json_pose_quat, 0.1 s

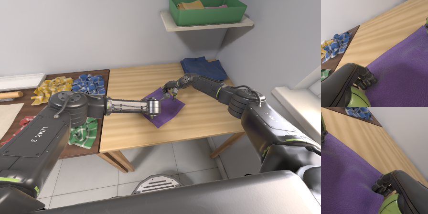R 633 -143 798, -2 7 -100, 77 63 3, 62, tips 15 5 125, 21 81 125, 4 83 125, -13 83 122, -28 77 109. L 522 14 797, 6 -4 -100, -83 -55 -3, 69, tips 15 0 124, 21 -83 125, 4 -84 125, -12 -82 122, -27 -83 109. Base. Head -8 54. Camera 95 -11 1429, 58 -8 -81, -14 -99 0
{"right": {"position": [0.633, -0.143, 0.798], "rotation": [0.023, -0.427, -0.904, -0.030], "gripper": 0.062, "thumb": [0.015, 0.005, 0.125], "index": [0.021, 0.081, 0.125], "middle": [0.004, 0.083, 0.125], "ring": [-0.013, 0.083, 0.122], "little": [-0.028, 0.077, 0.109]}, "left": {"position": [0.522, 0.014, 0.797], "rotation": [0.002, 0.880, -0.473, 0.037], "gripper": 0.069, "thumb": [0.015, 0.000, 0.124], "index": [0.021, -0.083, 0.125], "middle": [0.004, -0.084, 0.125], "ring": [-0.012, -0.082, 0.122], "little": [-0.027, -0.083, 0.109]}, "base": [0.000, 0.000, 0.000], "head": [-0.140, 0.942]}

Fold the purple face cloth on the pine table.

{"right": {"position": [0.633, -0.143, 0.795], "rotation": [0.023, -0.426, -0.904, -0.032], "gripper": 0.044, "thumb": [0.015, 0.009, 0.125], "index": [0.021, 0.076, 0.125], "middle": [0.004, 0.078, 0.125], "ring": [-0.013, 0.078, 0.122], "little": [-0.028, 0.072, 0.109]}, "left": {"position": [0.521, 0.014, 0.794], "rotation": [0.001, 0.881, -0.473, 0.037], "gripper": 0.064, "thumb": [0.016, -0.001, 0.124], "index": [0.021, -0.078, 0.125], "middle": [0.004, -0.079, 0.125], "ring": [-0.012, -0.077, 0.122], "little": [-0.027, -0.078, 0.109]}}
